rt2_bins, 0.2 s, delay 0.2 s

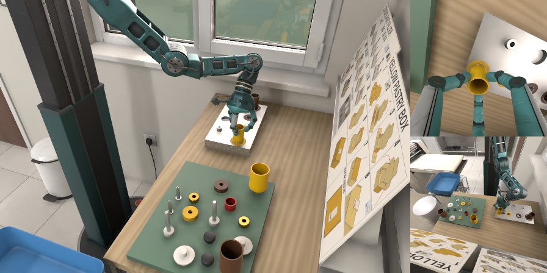R 482 196 102, 0 0 -100, 5 100 0, 34, tips 0 -26 152, 21 12 152, -22 13 152. Base. Camera 793 -720 810, -35 71 -61, 90 44 -1

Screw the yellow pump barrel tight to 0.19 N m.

0 128 129 128 129 129 167 219 128 118 132 140 135 134 115 135 134 128 128 128
